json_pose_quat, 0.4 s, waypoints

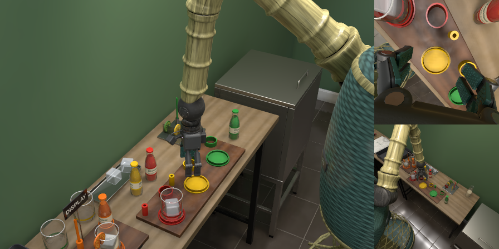R 562 -271 961, 1 0 -100, 26 -97 0, 92. Base. Camera 463 911 1946, 8 -82 -57, -100 -9 0
{"arm": {"position": [0.562, -0.271, 0.961], "rotation": [0.001, 0.992, 0.130, 0.006], "gripper": 0.092}, "base": [0.000, 0.000, 0.000]}

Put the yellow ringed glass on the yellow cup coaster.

{"arm": {"position": [0.702, -0.205, 1.023], "rotation": [0.000, 0.996, 0.094, 0.001]}}
